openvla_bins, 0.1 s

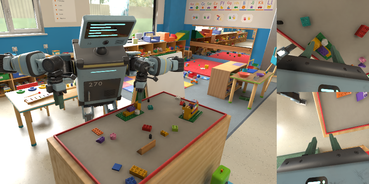R -397 63 946, -2 93 38, 70 28 -66, 42. L 16 44 1167, -2 93 37, -20 36 -91, 54. Base. Camera 598, 2 -92 -38

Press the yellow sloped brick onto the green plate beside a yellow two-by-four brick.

128 128 128 128 128 128 98 131 130 122 128 103 118 126 128 128 128
